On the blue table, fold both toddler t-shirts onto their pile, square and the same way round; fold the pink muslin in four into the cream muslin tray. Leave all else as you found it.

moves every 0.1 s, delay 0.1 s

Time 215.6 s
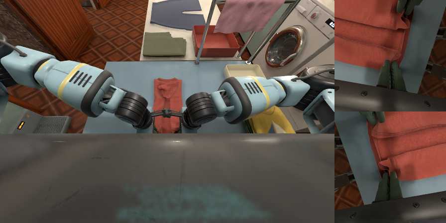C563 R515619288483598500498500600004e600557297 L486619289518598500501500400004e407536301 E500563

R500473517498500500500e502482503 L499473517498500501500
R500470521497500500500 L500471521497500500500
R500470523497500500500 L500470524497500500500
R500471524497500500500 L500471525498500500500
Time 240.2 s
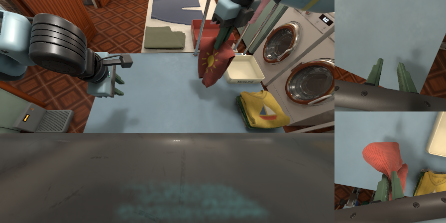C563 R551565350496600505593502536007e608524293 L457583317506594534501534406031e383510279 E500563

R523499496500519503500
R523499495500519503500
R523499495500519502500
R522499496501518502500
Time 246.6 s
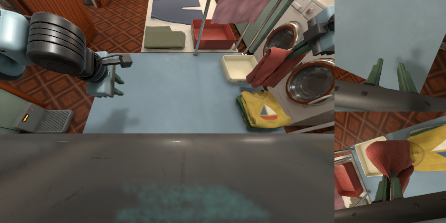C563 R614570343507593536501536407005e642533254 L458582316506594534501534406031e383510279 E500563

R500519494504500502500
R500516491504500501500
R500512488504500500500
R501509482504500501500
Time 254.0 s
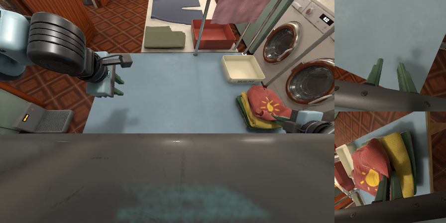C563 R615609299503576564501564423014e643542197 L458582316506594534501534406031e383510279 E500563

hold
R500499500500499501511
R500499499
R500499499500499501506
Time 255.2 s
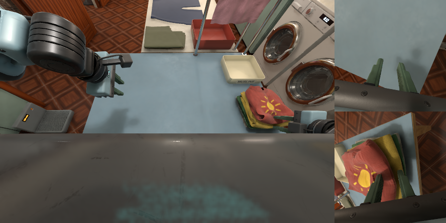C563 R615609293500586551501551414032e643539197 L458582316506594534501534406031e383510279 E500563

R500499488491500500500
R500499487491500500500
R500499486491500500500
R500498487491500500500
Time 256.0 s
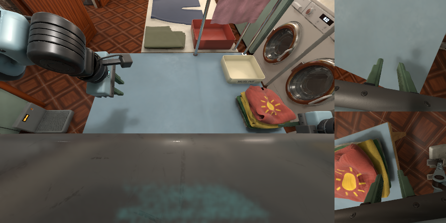C563 R615606284499597526502526403032e644536200 L457582316506594534501534406031e383510279 E500563

R500478503494498500500
R500475504494497499496
R500477505495493499500e503504513
R499480508496488500495
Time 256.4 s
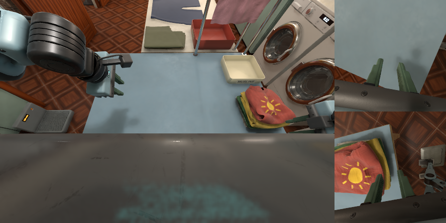C563 R615596285499598518508518402028e646537205 L458582316506594534501534406031e383510279 E500563

R498483512497485500500
R498484516498484499497
R497485519498484499500
R497486520498485499500
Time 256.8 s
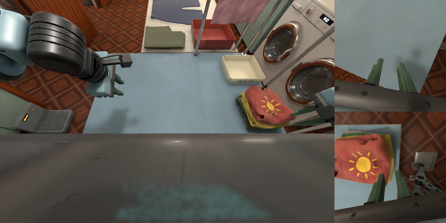C563 R614589290497599514528514405023e647537211 L458582316506594534501534406031e383510279 E500563

R498488520498485500500
R498490519498484500496
R499492518498483499500
R499495516498483499500
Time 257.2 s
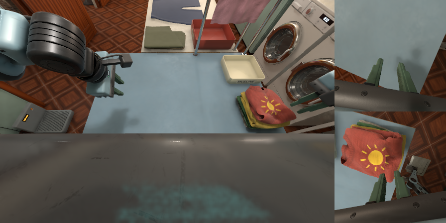C563 R613584300494599509552511415019e648538225 L457582316506594534501534406031e383510279 E500563

R500496515499482499500
R500496514499481499500
R500497514499481499500
R500497514499481499497
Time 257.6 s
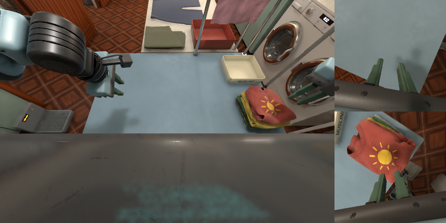C563 R613583305494600506571508430019e647538231 L458582316506594534501534406031e383510279 E500563

R500498514499481498500
R499498513499481499500
R499499510499484499500
R500500507500489499500
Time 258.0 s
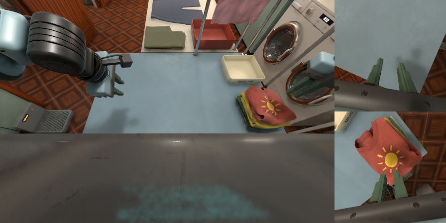C563 R613582311495600502589506455016e646538240 L458582316506594534501534406031e383510279 E500563

hold
R501500501500498500500
hold
R500500500500500500500
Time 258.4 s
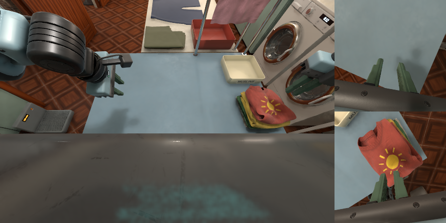C563 R613582312495600502591505460016e646538241 L458582316506594534501534406031e383510279 E500563

R499501501
R500504504500498499500
R500509508501494499500
R500515512501490499500e499499507
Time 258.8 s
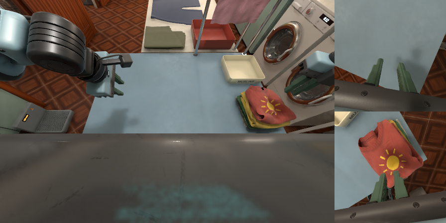C563 R613584314496600503593505463016e646539243 L458582316506594534501534406031e383510279 E500563

R501519515501488498503
R501520516502487498500
R500521514502486498500
R500520512502486498500
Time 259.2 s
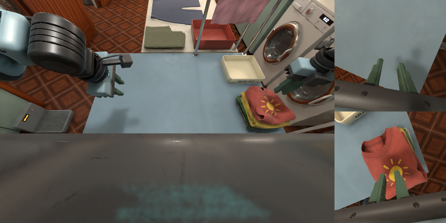C563 R613592320498600504598502482019e644540247 L457582316506594534501534406031e383510279 E500563

R500520509501487498500
R500521507501490498500
R500522505501493499500
R500523504501496500500
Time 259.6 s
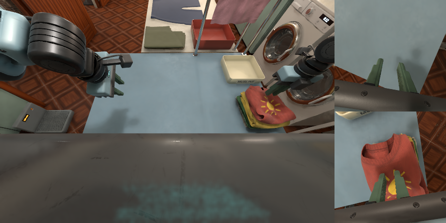C563 R613601323500600505600500497019e643542250 L458582316506594534501534406031e383510279 E500563

R500523503500497500500
R500519503500498500500
R500514501500498500518
R500507501
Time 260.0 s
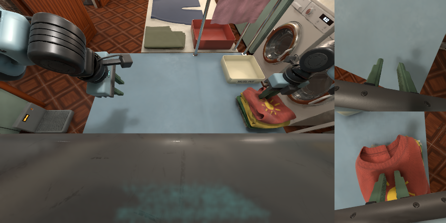C563 R613609325500600505600500500019e643544252 L458582316506594534501534406031e383510279 E500563

hold
hold
R500500500500500500516
R501501500
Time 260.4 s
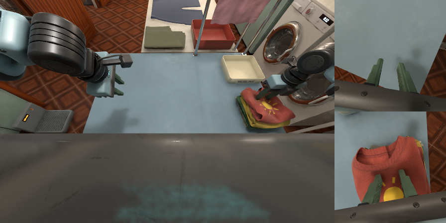C563 R613610325500600505600500501051e643544252 L458582316506594534501534406031e383510279 E500563

hold
hold
R500500500500500500517
R501500500
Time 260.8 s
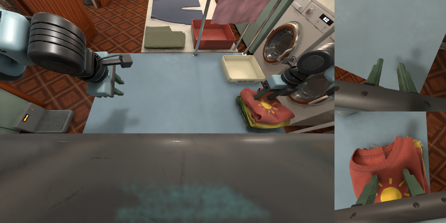C563 R614610325500600505600500501067e643544252 L458582316506594534501534406031e383510279 E500563

R501500500500500500519
R501501500
R502501500500500500518
hold
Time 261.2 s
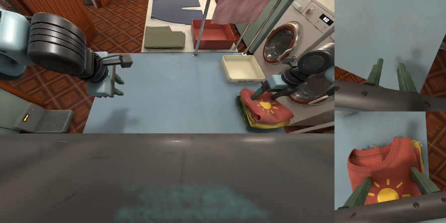C563 R614610325500600505600500501100e643544252 L458582316506594534501534406031e383510279 E500563

R502500500500500500510
R502500500
hold
hold
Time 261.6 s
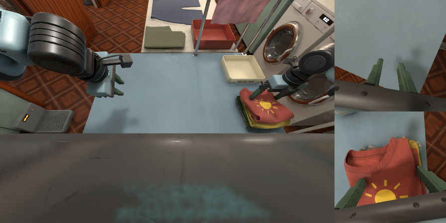C563 R615610325500600505600500501110e643544251 L458582316506594534501534406031e383510279 E500563

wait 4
R500493499500500500497
R500485497500500500490
R499477495
R499472493500500500490
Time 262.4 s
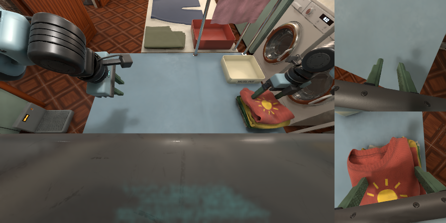C563 R615606324500600505600500501100e643543250 L458582316506594534501534406031e383510279 E500563

R499470491499500500493
R499473490498500500495
R499475489497500500500
R499477489497500500494
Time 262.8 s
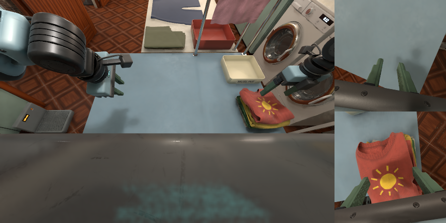C563 R614594320500600504600500501085e644541247 L458582317506594534501534406031e383510279 E500563

R499481490497500500500
R499488492
R500494496
hold
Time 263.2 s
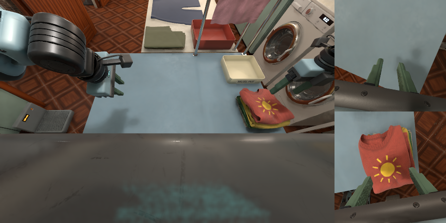C563 R614587316500600501600500501080e645539246 L458582317506594534501534406031e383510279 E500563

R500500500
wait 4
R500500501
hold
hold
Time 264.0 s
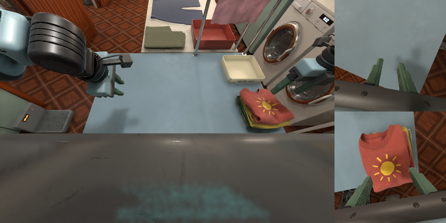C563 R614587316500600500600500501080e645539246 L458582316506594534501534406031e383510279 E500563

hold
R499507504
R497514508501500500495
R495521512502500500500e498500508
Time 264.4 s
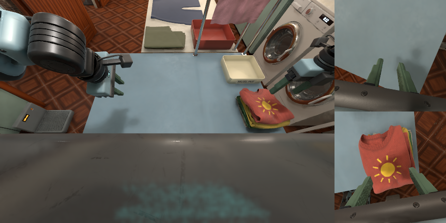C563 R614589317500600501600500501080e645540247 L458582317506594534501534406031e383510279 E500563

R494525514502500500495
R496525513503500500500
R497524510
R498522507502500500500
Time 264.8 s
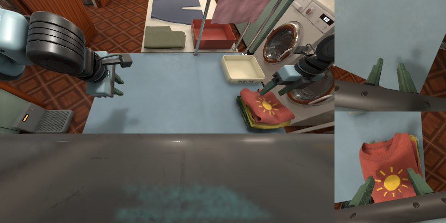C563 R612600323500600504600500501071e643541251 L458582316506594534501534406031e383510279 E500563

R499521504
R500520502
R500519502
R500516501
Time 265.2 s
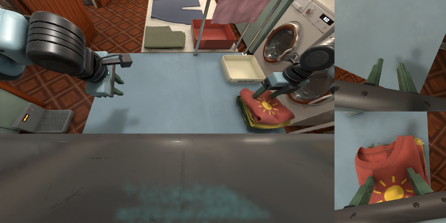C563 R611609324500600505600500502071e642543252 L458582316506594534501534406031e383510279 E500563

R500511501501500500503
R501506501
R502502501500501500503
R504500501
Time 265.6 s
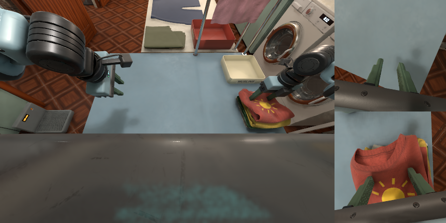C563 R612612325500600506600500501077e642544253 L458582316506594534501534406031e383510279 E500563

R506500501500502500504
R507501501
R506501501500501500504
R505500501500501500500
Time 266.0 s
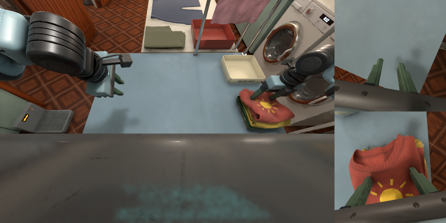C563 R614611325500600505600500499085e643544252 L458582316506594534501534406031e383510279 E500563

R504498500
R502489498
R500478496
R500471495500500500497
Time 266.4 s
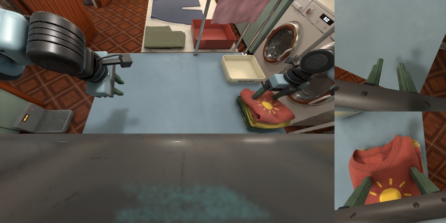C563 R615607324500600505600500498085e643543250 L457582316506594534501534406031e383510279 E500563

R500468493499500500500
R499468490498499499500
R498469486
R497469483497499500500
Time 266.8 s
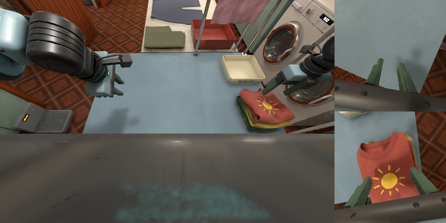C563 R615593320500600504600500499082e644540247 L458582316506594534501534406031e383510279 E500563

R496470481497498500500
R496475483498498500500
R498482486498499500500
R499490492
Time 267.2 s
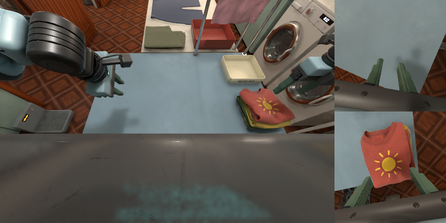C563 R613583313500600501600500501082e645538244 L458582316506594534501534406031e383510279 E500563

hold
hold
hold
E500491
E500468
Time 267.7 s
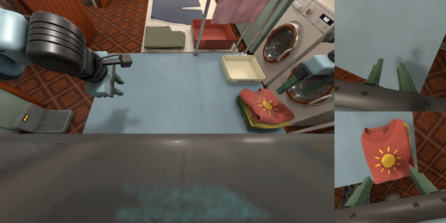C563 R613582312500600500600500501082e645538244 L458582316506594534501534406031e383510279 E500563

E500438
E500417
E500416
E500438
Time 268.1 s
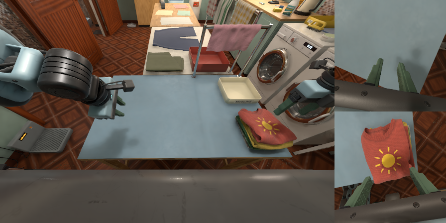C548 R613586308500600500600500501082e645542240 L457586312506594534501534406031e383514275 E500549

hold
hold
hold
hold
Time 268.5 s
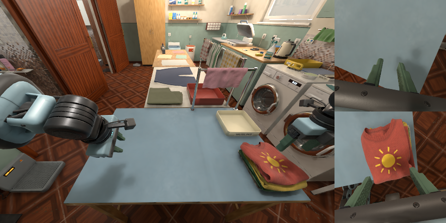C539 R613589307500600500600500501082e645546238 L457589311506594534501534406031e383517273 E500539

hold
hold
R496497504500497499497 L501497504
R491493508501494498495 L501493508501500500500
R485489514502490497500e495494518 L502489514502500500500
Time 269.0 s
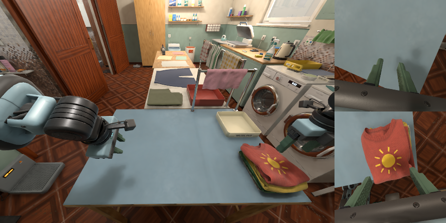C539 R612588308501600500600499504077e645546241 L458588312506594534501534406031e383517273 E500539

R481486517502487496497 L503486517503500501503
R479485518502486495500 L503485519503500501500
R479486518502486495500 L504486519503500501500
R479485519502485495500 L504485519503499500500
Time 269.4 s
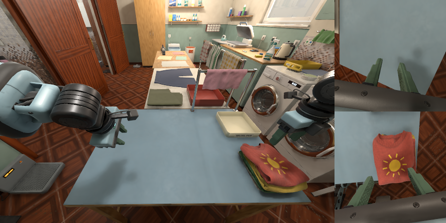C539 R604583315507600504597492523074e641543251 L459583319505592538501538407034e386515274 E500539

R478485519503485495495 L505484518503499500500
R477485519503486496500 L505485518503500501500
R477485519502486496497 L505485519503500501500e509491503
R477485519502486495500 L505485519503500500500
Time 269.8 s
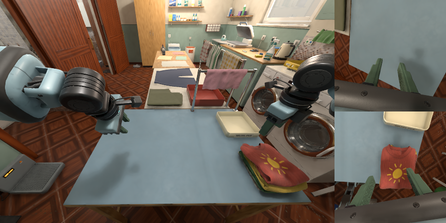C539 R594576323512599510589485543066e635541262 L461576327504591542501542409034e389512276 E500539

R477485519502486495500 L505485519503500500500
R476486520502486495500 L505486518503500501500
R476486520502486496495e481487521 L505485518503499501500
R475485520503485496500e481481518 L506485519503499500500
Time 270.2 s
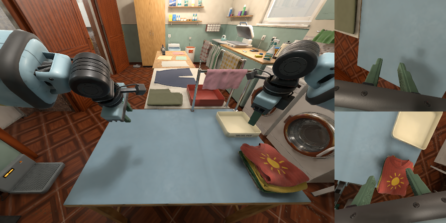C539 R584570331517597515577477560061e627537273 L463570335503589545501545411034e393510278 E500539

R475485520503485496500e481480516 L506485519503500500503
R475486519504486496500 L506486518503500501500
R475485520505487497495 L506485518503500501500
R474486520506487497500 L507486518503500501500
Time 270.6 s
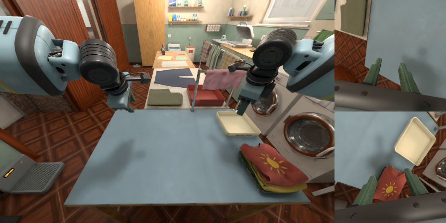C539 R575565339519596523563470572061e621531278 L465565342503587548501548413037e397509280 E500539

R473485521507487497497 L507486519503499500500
R472485520507486498500 L507486519503499500500
R472486521507486498497 L507485519503500500500
R472486521507487498500 L508485518504500501500
